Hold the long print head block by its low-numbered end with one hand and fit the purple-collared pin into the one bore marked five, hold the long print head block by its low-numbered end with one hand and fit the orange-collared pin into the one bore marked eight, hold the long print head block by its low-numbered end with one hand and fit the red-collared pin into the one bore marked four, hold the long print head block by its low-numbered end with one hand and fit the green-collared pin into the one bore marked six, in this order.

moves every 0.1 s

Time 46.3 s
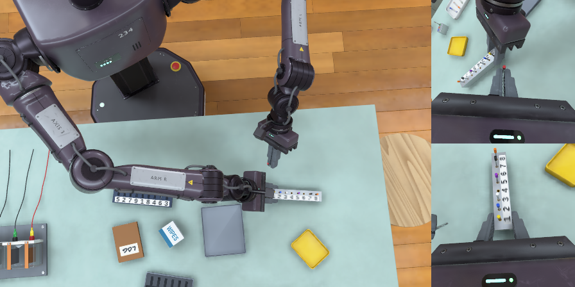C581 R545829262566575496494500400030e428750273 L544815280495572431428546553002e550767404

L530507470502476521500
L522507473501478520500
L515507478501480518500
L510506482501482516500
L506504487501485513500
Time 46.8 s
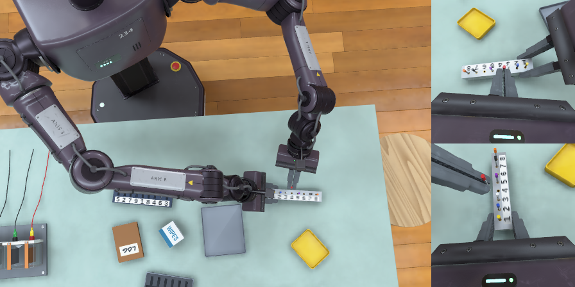C581 R545829262566575496494500400030e428750273 L556820266495572431402511518002e547777387

L502503492501488510500
L500503497500493506500
L499502500
hold
hold
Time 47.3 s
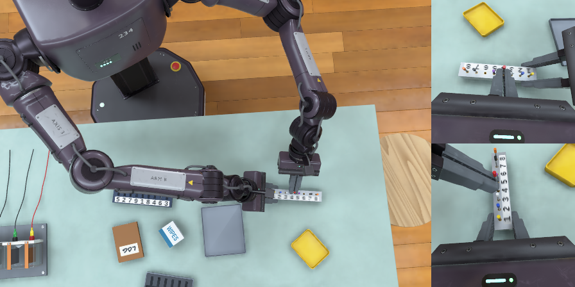C581 R545829262566575496494500400030e428750273 L557821263496572431400500507002e546779385

hold
L498500501501500500500
L498501502
L499501501500499500500
L499502501
L498503501
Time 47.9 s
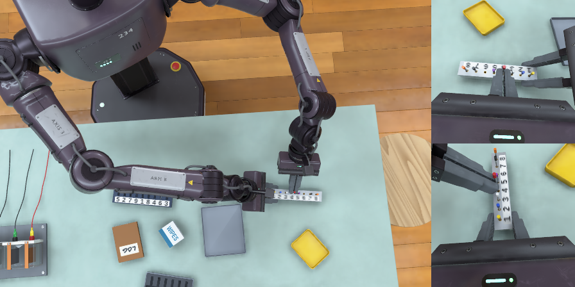C581 R545829262566575496494500400030e428750273 L557822264496572431400500506002e545779385

L498504501
hold
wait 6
L499498501500500500510
L499498501500500500506
hold
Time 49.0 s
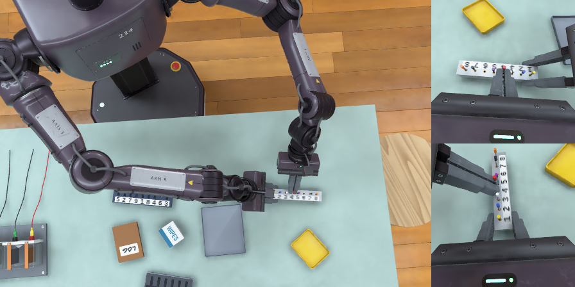C581 R545829263566575496494500400030e428750273 L557823264496572431400500506002e545780385

hold
hold
hold
L498497500
L498492500
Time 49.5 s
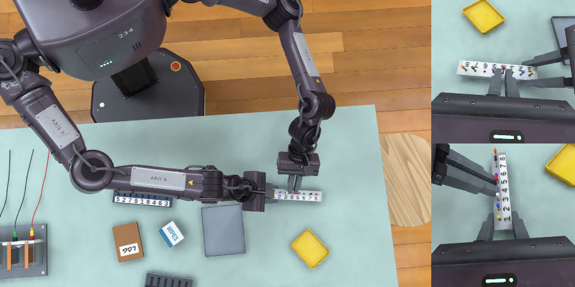C581 R545829262566575496494500400030e428750273 L557823264496573431400500506006e545780385

L498489500
L499489500
L499491499
hold
hold
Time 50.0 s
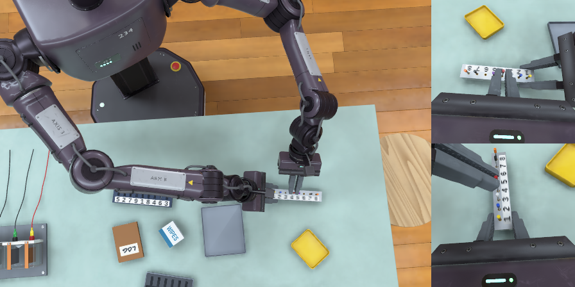C581 R545829262566575496494500400030e428750273 L557819263496573431400500506006e546779384

L498499501500500500494
hold
hold
hold
hold
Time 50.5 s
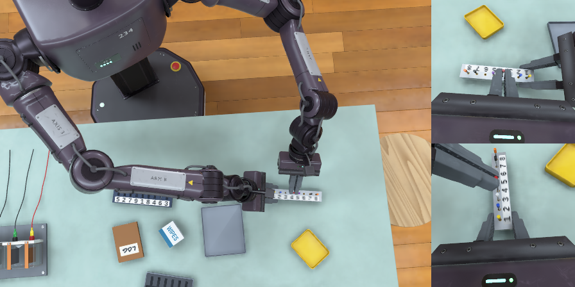C581 R545829262566575496494500400030e428750273 L557819263496573431400500506004e546779384

L499501501
L499504501
L499507501
L499509501501500500500
L498510501502500500500
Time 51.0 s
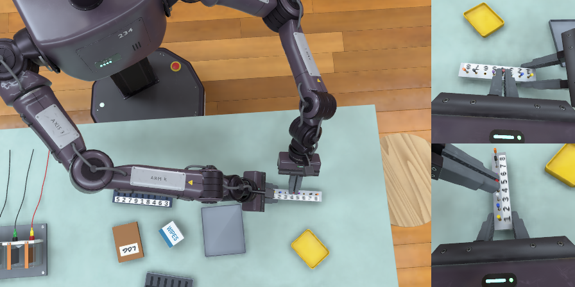C581 R545829262566575496494500400030e428750273 L557821263496572431400500506004e545779384

L498510501
L498511501503500500500
L498511501
hold
L498505501
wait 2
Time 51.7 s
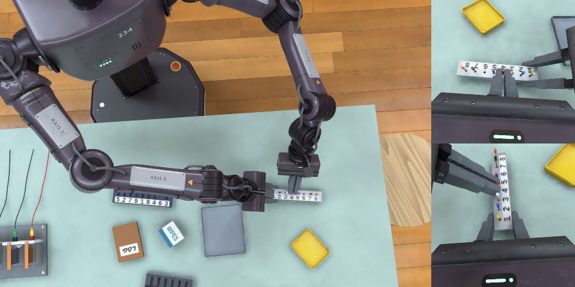C581 R545829262567575495494500400030e428750273 L557823263496573432400500506004e545780384

L498501501500500500500
L498498501499500500510
L498498500499501500505
hold
hold
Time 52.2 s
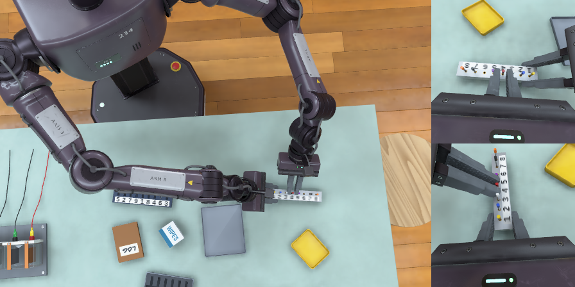C581 R545829262567575495494500400030e428750273 L557823263495572431400500507012e545780384

hold
hold
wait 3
L499494505
L499490510500500499500
L499491512500505495500
